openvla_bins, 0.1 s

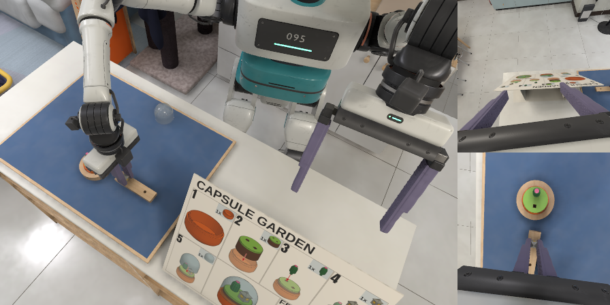R -274 65 882, -6 51 86, 52 -71 46, 15. L 169 74 498, -27 82 51, -90 -40 18, 128. Base. Camera 843, 6 -51 -86

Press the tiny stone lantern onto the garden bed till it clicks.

128 127 127 128 128 128 0 128 128 128 128 128 128 255 128 128 128
